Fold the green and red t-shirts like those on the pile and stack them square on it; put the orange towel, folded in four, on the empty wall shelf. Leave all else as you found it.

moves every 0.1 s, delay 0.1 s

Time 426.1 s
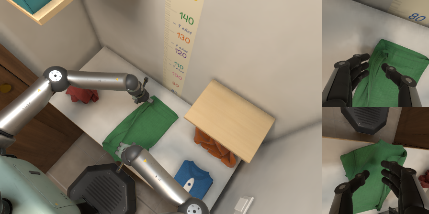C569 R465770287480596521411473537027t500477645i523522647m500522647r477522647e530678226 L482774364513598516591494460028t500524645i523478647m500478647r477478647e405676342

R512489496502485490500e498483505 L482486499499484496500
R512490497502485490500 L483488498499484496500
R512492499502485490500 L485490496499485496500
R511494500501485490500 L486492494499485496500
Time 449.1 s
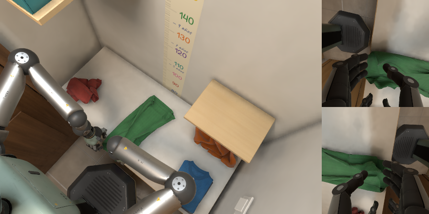C569 R460773287498599511445508417035t500473645i523526647m500525647r477525647e521675245 L427775304509600496555499584035t500527645i523474647m500474647r477474647e377666355

R480510491498513503500 L499506496502512499500
R486507493499509502500 L499504497502509500500
R493503496500505501500 L500502498501505500500
hold
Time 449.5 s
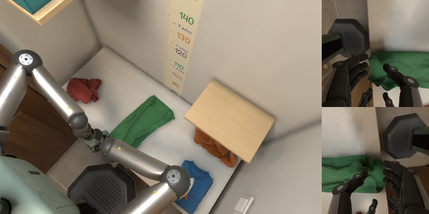C569 R452777283496600509432504427035t500473645i523526647m500525647r477525647e517679250 L426777303509600497568496573035t500527645i523474647m500474647r477474647e380668354

hold
L499499499500500500500
R500499500 L500499500
R505499505 L506499505
R510498512 L513499512
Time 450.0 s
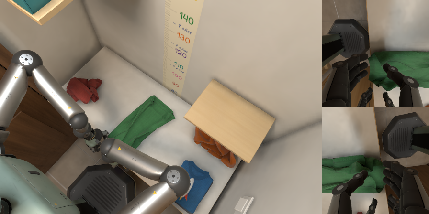C569 R453777284496600509432504427035t500473645i523526647m500525647r477525647e517679250 L427777303509600497568497573035t500527645i523474647m500474647r477474647e380668354

R516497519 L520499518
R519497524 L525499522
R519497523 L525500521
R516498519 L521500518
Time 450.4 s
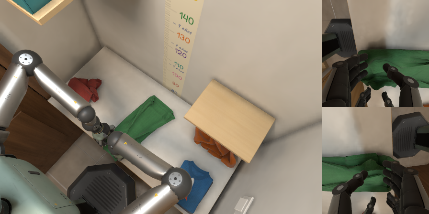C569 R460776292496600509431504427035t500473645i523526647m500525647r477525647e518678248 L436777312509600496568497573035t500527645i523474647m500474647r477474647e380667354

R513498515 L517499514e506497498
R510499511 L514499511
R506502506 L509502506
R503507503 L506506503
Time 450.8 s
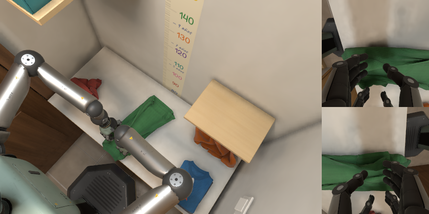C569 R466776299496600509431504427035t500473645i523526647m500525647r477525647e519677248 L443777318509600496568497573035t500527645i523474647m500474647r477474647e383667353

R502517501e497509503 L504515501
R502525500e497512503 L502523500
R501524499 L501523500
R500519499 L500518500
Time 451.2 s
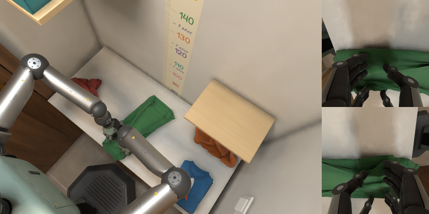C569 R467785299496600509431503427035t500473645i523526647m500525647r477525647e518681249 L445785319508600496568497573035t500527645i523474647m500474647r477474647e386671352

R497510497 L498509497
R495503495m500501499 L496502495
R493501493 L493500493
R491501491 L491500491
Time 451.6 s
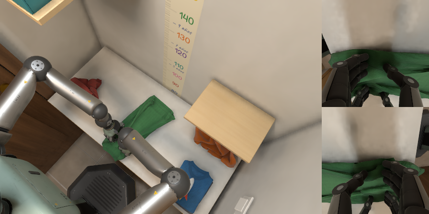C569 R466788299496600509431504427032t500473645i523525647m500522646r477525647e518684249 L444789318509600497568497573035t500527645i523476646m500475646r477475646e386675352

R491501490i500501500m500505501 L490500490i500498501
R491500489m500505502 L490500490
R490500489m500506502 L490500490i500497501
R490501490m500506502 L490500490m500499501
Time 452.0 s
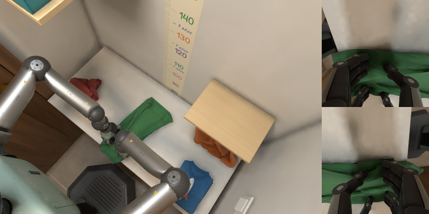C569 R462788295496600509432504427033t500473645i523525646m500524646r477525647e518685249 L441789314509600497568496573035t500527645i523476646m500475646r477475646e385675353

R490501490m500506502 L490500490
R491501489i500502501 L490500490i500497501m500498501e500499501
R491501489m500506502 L490501490
R490501489m500506502 L491500490i500497501m500498500
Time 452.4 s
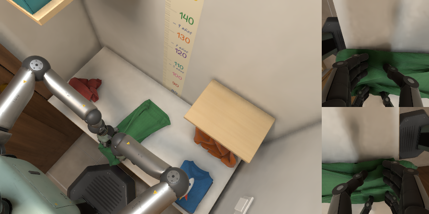C569 R459788291496600509431504427034t500473645i523526647m500525646r477525647e517685249 L437789310509600497568496573035t500527645i523475646m500475647r477475646e384675353

R492501491m500506502 L492500492i500496501
R494501493i500501500 L494501494
L496500496
R498501497m500506501
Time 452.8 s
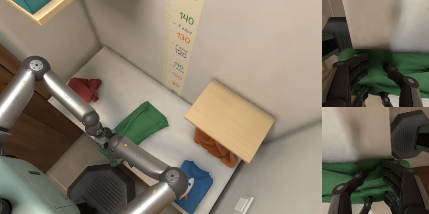C569 R456788289496600509432504427035t500473645i523526647m500525647r477525647e517686250 L435789308509600497568496573035t500527645i523475647m500474647r477474646e384676353

hold
hold
hold
hold
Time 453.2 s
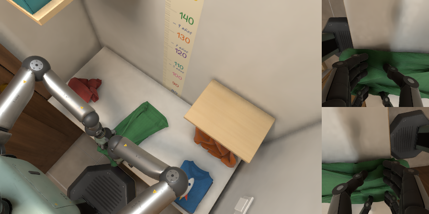C569 R456788288496600509431504427035t500473645i523526647m500526647r477525647e517686250 L434789308509600497568497573035t500527645i523474647m500474647r477474646e384676353

hold
R500490499i500500501 L499489499
R501478500i500500501 L500477500
R503471503i500499500m500503501 L502470503i500499500
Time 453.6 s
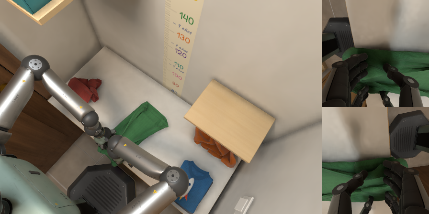C569 R456785289496600509432504427039t500473645i523527647m500529647r477525647e517685250 L434786308509600497568497573036t500527645i523472647m500473647r477474646e384674353

R507469507501500499500m500497499 L504468506501500499500i500502499m500501500
R513476512502500498500m500495499 L510476511502500498500e496480500
R518486517503501497500 L516486517503500497500
R526491524503501496500e502489498 L523491524504500497500i500501500
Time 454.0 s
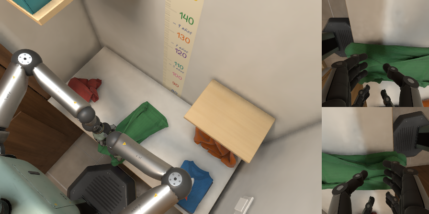C569 R460774293498599511431507428037t500473645i523526647m500527647r477525647e518677248 L438774312511599498568494573036t500527645i523473647m500474647r477474646e381666353

R532493528504500496500e503489496 L529493528504500496500
R536494531504500496500 L533494531504500496500
R538495532504500496500 L534495534504499496500
R538496533505500496500 L534496535505499496500
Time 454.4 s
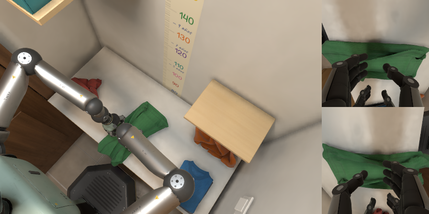C569 R475772306504599516432514428035t500473645i523526647m500526647r477525647e520673247 L451772325516599504568486572035t500527645i523474647m500474647r477474646e383663353

R537498531504500497500 L532498534504500497500e512500496
R533499528501500499500 L530500532e516500494
R531501527499500501500 L529502532499500501500
R529505527497500502500 L528505531498500503500
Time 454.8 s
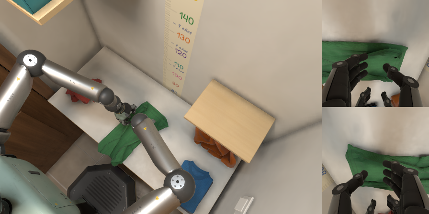C569 R491771319506598519432518429035t500473645i523526647m500526647r477525647e520672246 L465771340519598508567482572035t500527645i523474647m500474647r477474646e388663351

R529508527496500502500 L528507530497500504500
R528510526496500502500 L527511530497500504500
R527512524496500503500 L527512531497500504500
R522511519497500502500 L521511525498500503500
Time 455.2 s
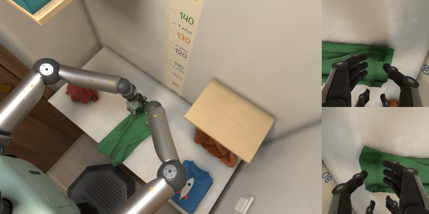C569 R504775331502599512432510428035t500473645i523526647m500526647r477525647e514675254 L477776354512599502568490573035t500527645i523474647m500474647r477474646e400668345

R515507513498500501500 L515507517499500501500
R507503506 L507503509
hold
L499498500
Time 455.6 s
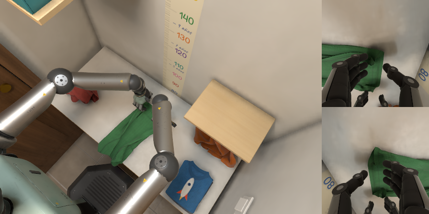C569 R510778337500600509432507427035t500473645i523526647m500526647r477525647e508678261 L483779361510599500568493573035t500527645i523474647m500474647r477474646e410674338

hold
hold
hold
hold
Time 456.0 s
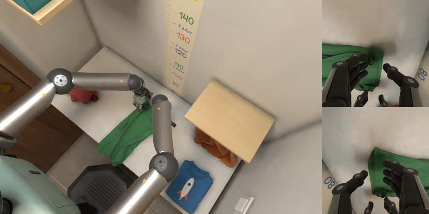C569 R510778337500600510432507427035t500473645i523526647m500526647r477525647e508678261 L483778361510599500568493573035t500527645i523474647m500474647r477474646e410674338

L498499499
L497499499
hold
hold
hold
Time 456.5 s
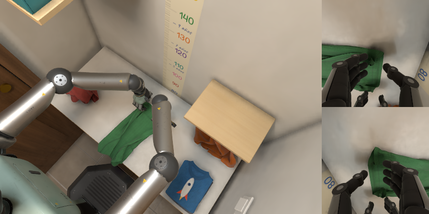C569 R510778337500600510432507427035t500473645i523526647m500526647r477525647e508678260 L483778361510599500568493573035t500527645i523474647m500474647r477474646e410674339

hold
L499498499e502512499
L500498499e500518498
Le501520498
Le503519498
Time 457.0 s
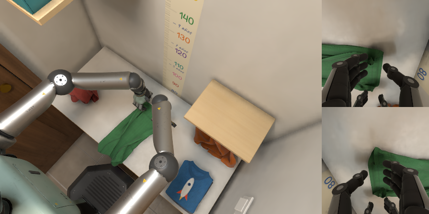C569 R510778337500600510432507427035t500473645i523526647m500526647r477525647e508678261 L483778361510599500568493573035t500527645i523474647m500474647r477474646e409677339

L499499500e502518496
L499499499501500500500e502518496
L499499499e503517495
Le503516494
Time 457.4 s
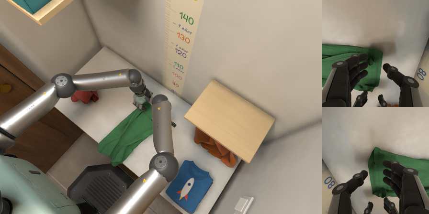C569 R510778337500600510432507427035t500473645i523526647m500526647r477525647e508678261 L483778361510599500568493573035t500527645i523474647m500474647r477474646e408685339

L499498499e503515494
Le503513494
L499499499e504513493
Le504514492
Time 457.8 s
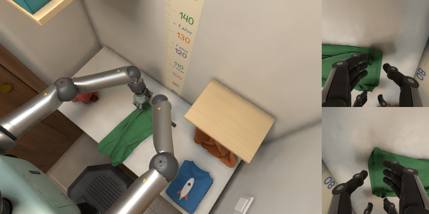C569 R510778337500600510432507427035t500473645i523526647m500526647r477525647e508678260 L483778361510599500568493573035t500527645i523474647m500474647r477474646e408691338

L498499499e503512493
Le504511493
Le504510493
R500499498 L499499500500499500500e505507493
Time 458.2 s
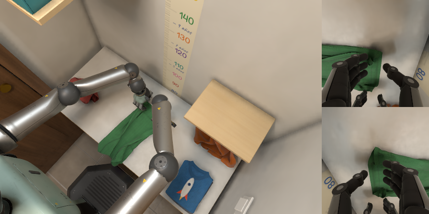C569 R510778337500600510432507427035t500473645i523526647m500526647r477525647e508678261 L483778361510600500569493572035t500527645i523474647m500474647r477474646e408697336

R502501497499502501500 L502501501500499501500e512499489
R505503496498504501500 L506501504e521489485
R507506494497505501500 L513497514502499499500e525485482
R508508493496506501500 L508502510501499502500e526484479
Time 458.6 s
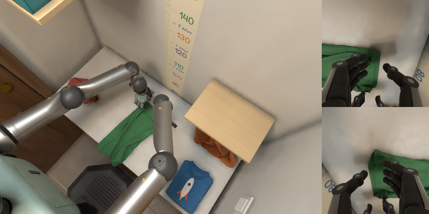C569 R511779336499600508429505430035t500473645i523526647m500526647r477525647e507679261 L485779363509600500568494573035t500527645i523474647m500474647r477474646e412698332

R507510494495506501500 L500513496498501506500e519492483
R505511495495506501500 L497516493497501507500e507504491
R502511497495505501500 L495515497497499506500e499513496
R501513497496502501500 L496513500498499504500e497516497
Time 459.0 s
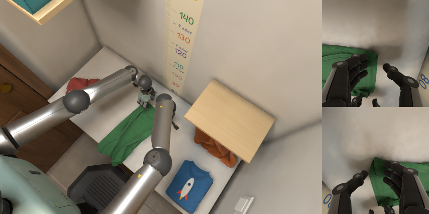C569 R515784334498600501422499437035t500473645i523526647m500526647r477525647e502683265 L487784363502600497569501573035t500527645i523474647m500474647r477474646e420695326

R499513497498500501500 L498512500499500502500e498515496
R499510497499500501500 L499509499500500501500e499512496
R500505498499500500500 L498504498e501508496
L498500498501500500500
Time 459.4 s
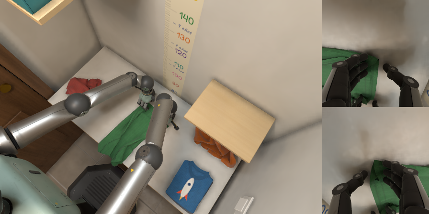C569 R515790334496600497422495438035t500473645i523526647m500526647r477525647e495688269 L487790364498600494568506573035t500527645i523474647m500474647r477474646e419700325

hold
Rr500500499
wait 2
R498500496t500501500i500498500m500498500r500498500 L497499498t500499500i500502500m500502500r500502500e498504500
R497500496t500503499i500498499r500499500 L496499497t500498500i500501500m500501500r500501500e497509499
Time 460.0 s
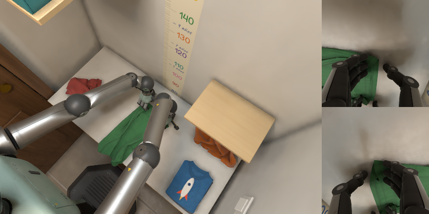C569 R515790334496600497422495438035t500473645i523526647m500526647r477526646e492689271 L487790364498600495568505573035t500527645i523474647m500475647r477474646e419701324

R497500496t500506499i500496499m500497500r500497500 Lt500495499i500503500m500503500r500503500e496510499
R497500496t500507498i500496499m500497499 L497499497t500498500
R496500496t500508498i500495499m500496499r500496499 L496499496t500496500i500505500m500505500r500505500
R497500496t500499501i500500501m500499500r500500501 L496499496t500496501i500505500
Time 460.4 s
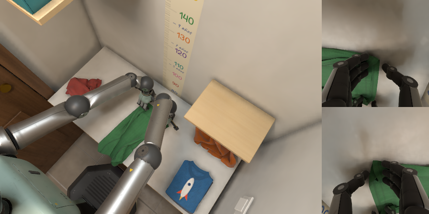C569 R514790333496600497422495438028t500477644i523522646m500523646r477523646e494689270 L487790363498600495568505573029t500524644i523476647m500477646r477477646e417704324

R497499496t500500502i500498501m500497501r500497501 Li500505500m500504500r500504500
R497499496t500501502i500497501r500497501 L496499497t500496500i500505500m500504500r500504500
Rt500503501i500495500m500497501r500495500 Lt500495500i500505500m500504500r500504500
R497500497t500505500i500495500m500496501r500495500 L496499497t500498499i500501500m500500501r500501500
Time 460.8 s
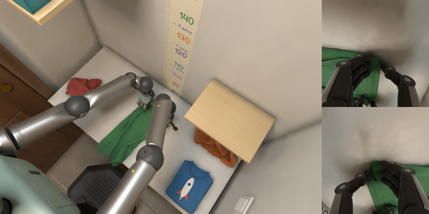C569 R514790332496600497422495438023t500479645i523520647m500520646r477520647e496688269 L486790362498600495568505573021t500521645i523482647m500482646r477482646e417705324

R497500496t500505500i500495500m500496500r500495500 L496499496t500495498i500502499m500501499r500502499
R497500496t500505500i500495500m500495500r500495500 Lt500498500i500503500m500502500r500502500
Rt500505500i500495500m500495500r500495500 L497499497t500497500i500504500m500504500r500504500
R498500497t500505500i500495500r500495500 L497499497t500498501i500504501r500503501
